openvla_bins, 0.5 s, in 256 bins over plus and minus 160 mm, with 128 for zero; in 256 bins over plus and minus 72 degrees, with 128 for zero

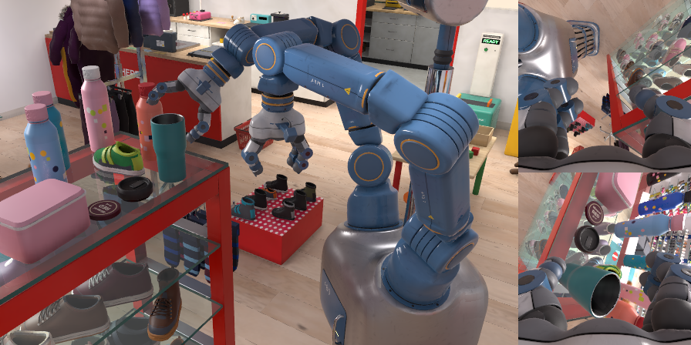R -186 -126 1073, -71 70 6, -70 -69 -17, 93, tips 0 -58 116, 15 57 117, -16 57 117. L 35 -20 966, 0 89 45, -95 15 -29, 58, tips 0 41 115, 15 -40 117, -16 -39 118. Camera 2033, 0 -89 -45

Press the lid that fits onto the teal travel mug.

93 166 106 101 181 118 207 128 128 128 128 128 128 128 128 128 128 128 128 128 128 128 128 128 128 128 128 128 128 128 128 128
